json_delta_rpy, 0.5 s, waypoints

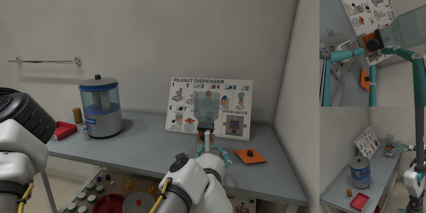R 501 -482 128, 95 29 -12, 30 -72 63, 43, tips 0 -28 199, 24 14 199, -24 14 199. Base. Camera -64 -648 480, 79 51 -35, 54 -84 -3

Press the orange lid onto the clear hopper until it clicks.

{"arm": {"position": {"x": 74.6, "y": -81.3, "z": -32.5}, "rotation": {"roll": -4.7, "pitch": 35.8, "yaw": 5.9}, "index": {"index_x": -0.4, "index_y": 0.0, "index_z": -0.8}, "middle": {"middle_x": 0.3, "middle_y": 0.2, "middle_z": 0.7}}, "base": {"forward": 0.0, "left": -0.1, "turn_left": 0.0}}
